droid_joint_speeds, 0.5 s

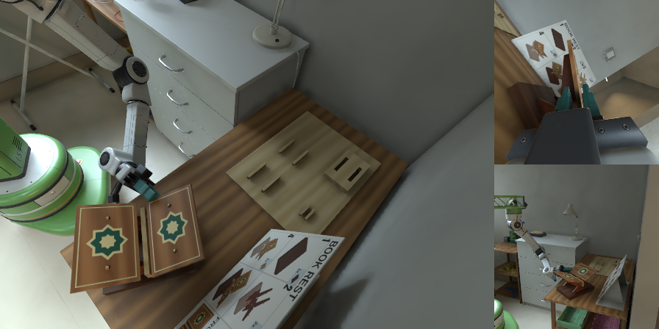R joints 0 38 113 82 -95 56 -17, 578 -526 125, 52 -83 22, -38 1 93, 24. Torso joints 437. Base. Camera 683 -876 776, 22 51 -83, 96 -28 9

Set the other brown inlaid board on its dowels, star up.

[-0.45, 0.01, 0.44, 0.49, -0.02, 0.11, 0.28, 0.37, 0.001, 0.000, 0.000, 0.000]
